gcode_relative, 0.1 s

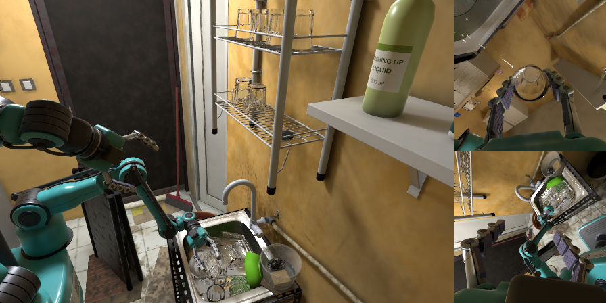R 400 -157 1436, 57 41 -71, -63 -34 -70, 102. L 590 -102 935, 3 -100 5, 87 5 49, 62. Camera 366 -763 1792, 36 80 -48, 92 -40 1

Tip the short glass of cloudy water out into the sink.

T1 G91 G1 X7.0 Y1.9 Z-3.4 A-3.0 B-1.3 C3.6 S99.1
T2 G91 G1 X-0.4 Y-0.8 Z6.4 A0.9 B-2.1 C0.0 S52.4
